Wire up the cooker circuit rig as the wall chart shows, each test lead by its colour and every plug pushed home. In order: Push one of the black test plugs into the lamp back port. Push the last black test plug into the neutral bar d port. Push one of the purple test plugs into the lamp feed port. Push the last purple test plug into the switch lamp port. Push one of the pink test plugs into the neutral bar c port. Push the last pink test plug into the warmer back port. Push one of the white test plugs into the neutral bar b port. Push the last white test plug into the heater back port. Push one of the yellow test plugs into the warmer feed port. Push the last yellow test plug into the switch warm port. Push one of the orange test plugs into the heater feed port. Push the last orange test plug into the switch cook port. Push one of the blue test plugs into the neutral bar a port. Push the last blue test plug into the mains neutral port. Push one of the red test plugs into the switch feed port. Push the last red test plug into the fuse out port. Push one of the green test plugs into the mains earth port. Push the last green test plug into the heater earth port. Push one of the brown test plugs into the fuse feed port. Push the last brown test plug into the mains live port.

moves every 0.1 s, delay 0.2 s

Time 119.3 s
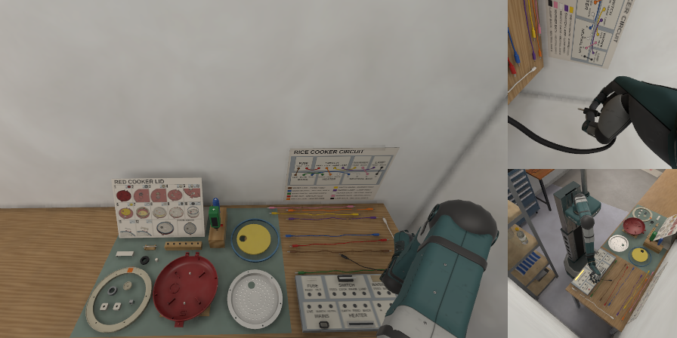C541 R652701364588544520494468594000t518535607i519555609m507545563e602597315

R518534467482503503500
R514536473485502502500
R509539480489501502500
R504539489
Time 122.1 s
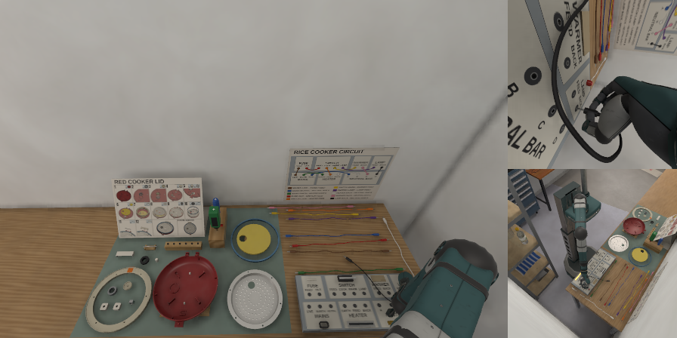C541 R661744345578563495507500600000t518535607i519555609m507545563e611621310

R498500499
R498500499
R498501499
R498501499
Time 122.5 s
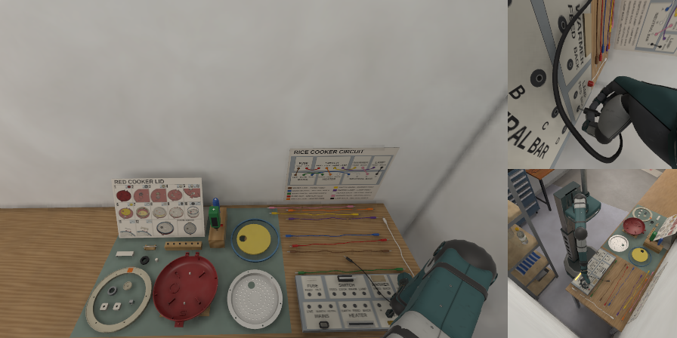C541 R661745345578563495506500600000t518535607i519555609m507545563e611621310

R498502499
R499503499
R500503500
R501504500
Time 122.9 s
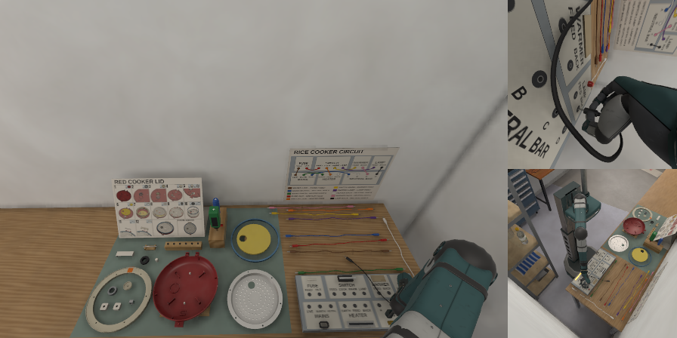C541 R660745345578562495506500600000t518535607i518555609m507545563e611621310

hold
hold
hold
hold
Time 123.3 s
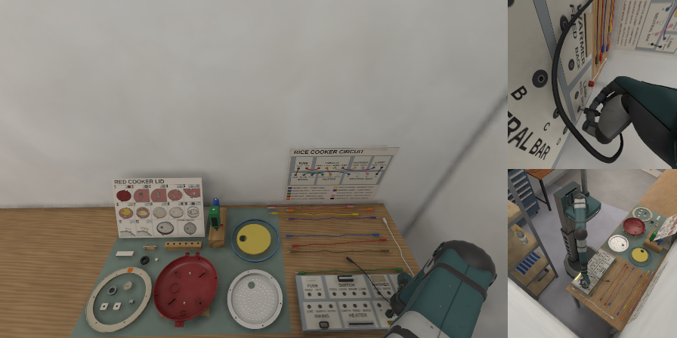C541 R661745345578562495507500600000t517535607i518556609m507545563e611622310

hold
R499502498500501501500
R499503497500501503500
R498506497
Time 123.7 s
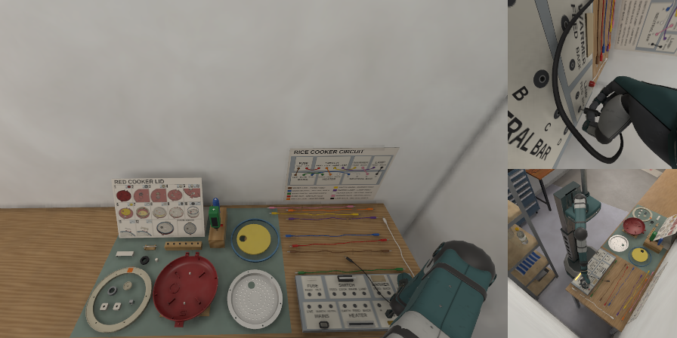C541 R661746345578563495507500600000t517535607i518556609m507545563e611622310

R498508497
R498509497
R498510497
R498510498
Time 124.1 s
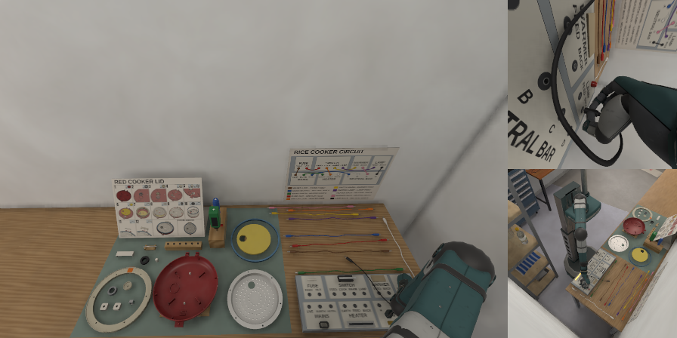C541 R661747344577564494508499600000t517536606i518556609m507545563e611623310

R498509498
R498506498
R498504498
R498503498
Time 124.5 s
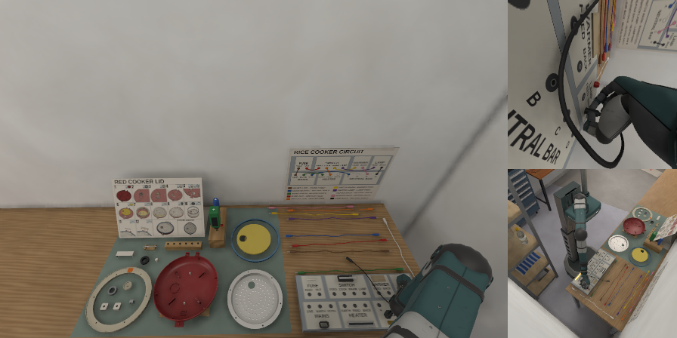C541 R661748345577564495508499600000t516536606i518556609m507545563e611625310

R499501498
R499500498
R499499498
Rt504521487i505478483m500501499
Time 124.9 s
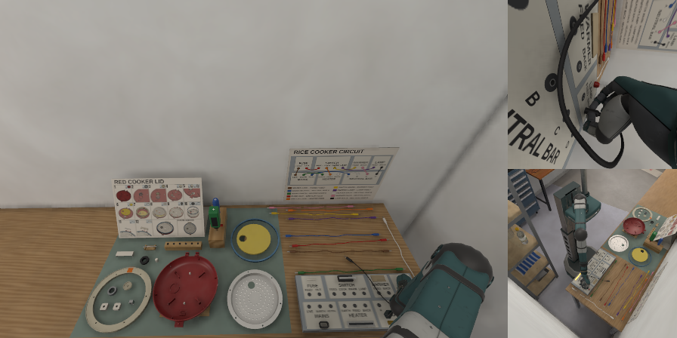C541 R661748344576564494508500600000t516536606i518556609m507545563e611624310

hold
hold
Rt502511494i502488492
Rt500500499i500499500m500499501
R498501498t499498500i498501500
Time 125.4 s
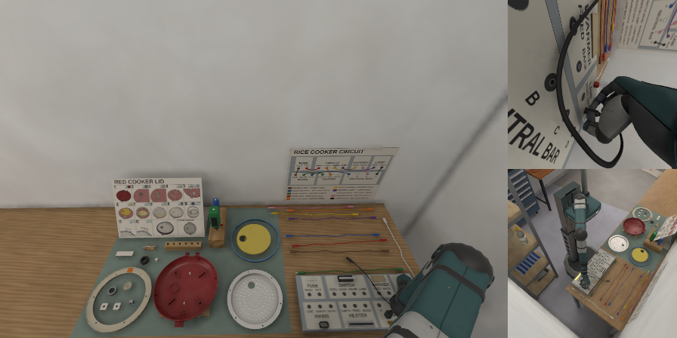C541 R661748344577564494508500600000t517536607i520556610m507546562e611624310

Rt500495500i495504500
R501500500500500500500t500490500i498510498m500499503
Rt500493500i498511497m500500506
R500500500i498507498m500500506
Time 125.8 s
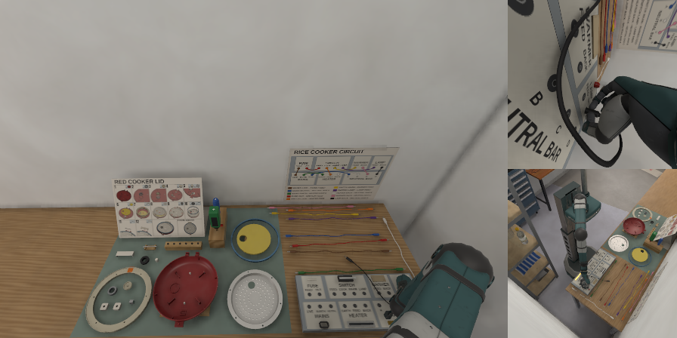C541 R660748344576564494508500600007t517531607i519561610m507544564e611624310

Ri499501499m500500506
Rt501501500m499499505
hold
Rm500500502
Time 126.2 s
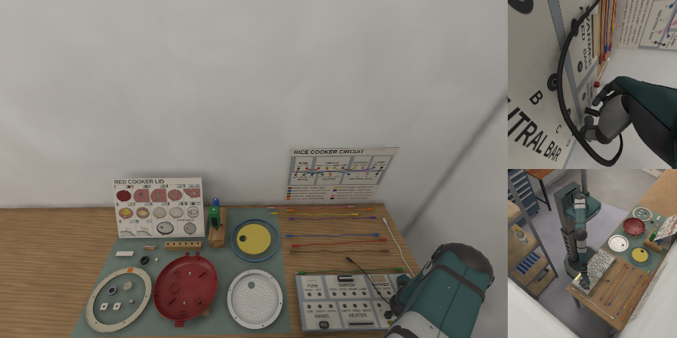C541 R660748344576564494508500600013t517527607i517567608m507544572e611624310

hold
R496497500500499500500m500500501
R488493501500498500500m500500501
R484484501500498500500
R485474501500498500500
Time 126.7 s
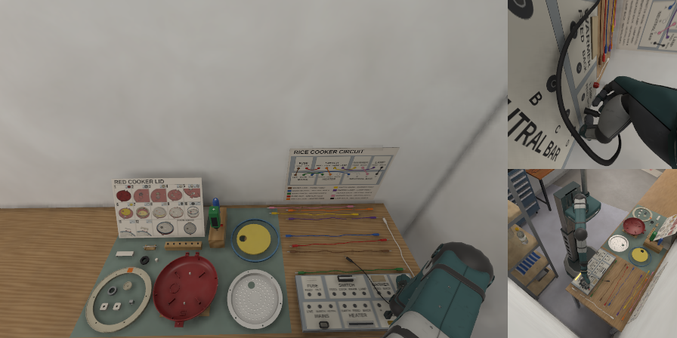C541 R658747344576564495507500600012t518528607i517567608m506543574e610622311

R491464500
R496458500
R499455501
R499453501501501501500
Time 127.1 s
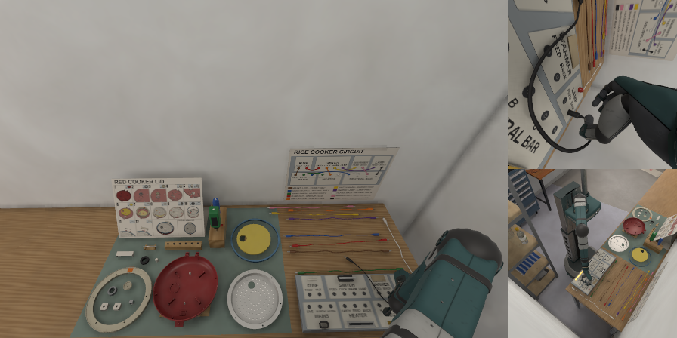C541 R654733345576564497505500600012t518528607i517567608m506543574e608608312

R497457504503503505500
R494465508506505509500
R492477512508507512500
R490489514509508514500
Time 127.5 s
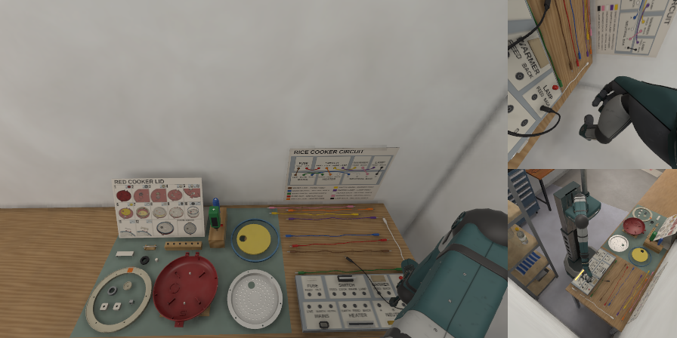C541 R652716347572570497508496600012t518528607i517567608m506543574e604590310

R489498515509508514500
R489501515509508514500
R489501515509509514500
R488500515509509515500
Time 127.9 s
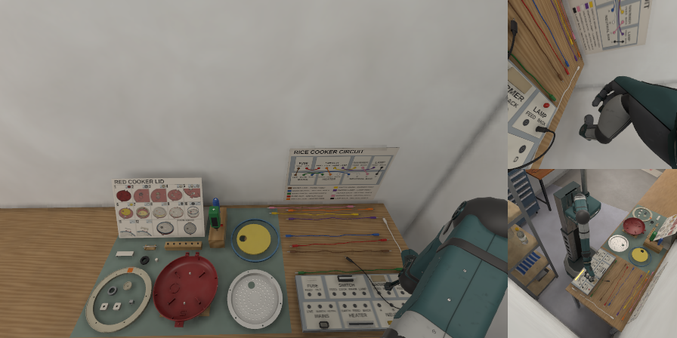C541 R647714352556583500521486597012t518528607i517567608m506543574e601586310

R488501515508509515500
R488501515508510514500
R489501514508510514500
R489501515508510514500
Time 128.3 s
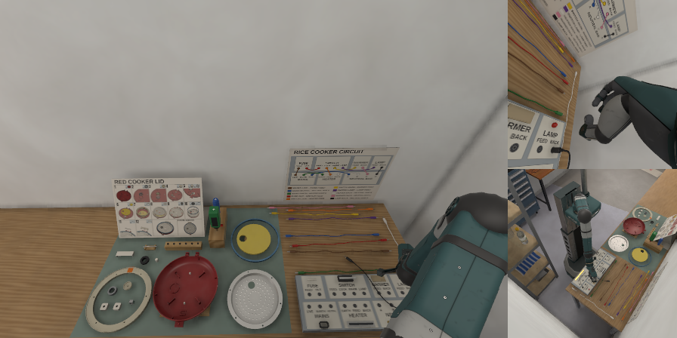C541 R642715359538592504538480590012t518528607i517567608m506543574e598585312

R488501515508510514500
R488502515507511514500
R488502514507511514500
R488502514507511514500
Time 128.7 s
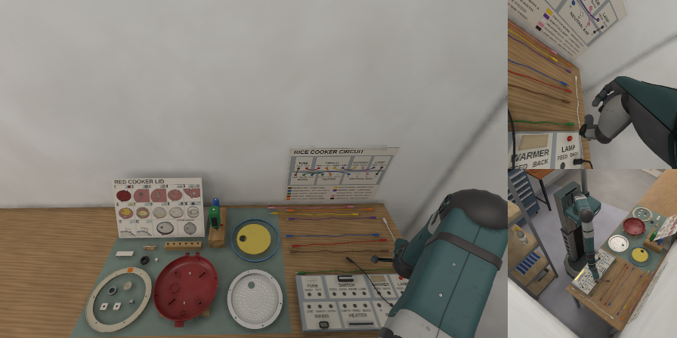C541 R636715365519598510555480581012t518528607i517567608m506543574e596585314

R488505514506511514500
R488511515506511514500
R488522515506511514500
R488535514506512514500
